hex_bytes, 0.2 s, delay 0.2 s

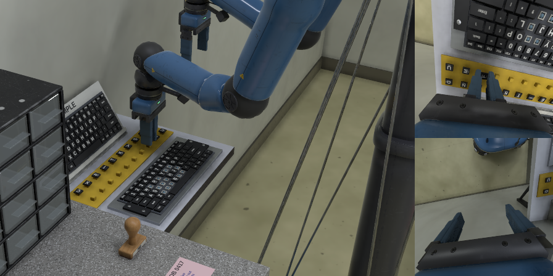R 5 806 1782, 0 100 0, -42 0 -91, 94. L -102 918 1495, 0 100 0, -37 0 -93, 16. Base. Camera 952, 3 52 85, 100 -5 0

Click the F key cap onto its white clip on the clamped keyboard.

8008008008008008000008B49DB7D17FA7F83AFDA4800800800
